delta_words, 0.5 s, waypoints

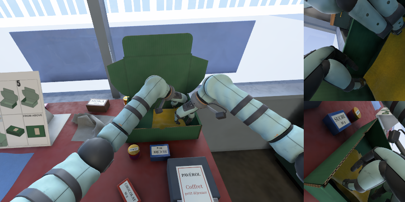R 115 418 383, 9 97 21, -99 10 -4, 12, tips 13 22 104, 13 57 105, 5 36 62. L 114 417 484, 8 91 42, -99 10 -4, 12, tips 13 -22 104, 13 -57 105, 5 -37 62. Base. Head 8 24. Camera 1275, -2 62 79, 100 4 0

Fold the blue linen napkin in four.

R left 6 up 59 near 9 tipnear 2 tipleft 2 open 1t500500500i500500500m500500500 L left 34 up 63 near 15 tipnear 2 tipleft 2 open 1t500500500i500500500m500500500 B500500500 E500500
